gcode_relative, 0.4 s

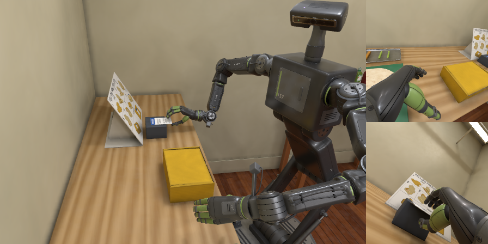R 433 -467 878, 85 -23 -48, 46 -12 88, 40, tips 15 19 124, 21 75 125, 4 74 125, -13 75 122, -28 77 109. L 564 216 932, -22 -67 -71, -95 31 0, 96, tips 15 12 123, 21 -106 124, 4 -107 125, -13 -107 122, -28 -104 102. Base. Camera 936 752 1565, -38 -80 -47, -91 42 2

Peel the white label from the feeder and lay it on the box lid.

T1 G91 G1 X4.4 Y-1.5 Z-0.7 A0.0 B-0.2 C-0.4 S40.1
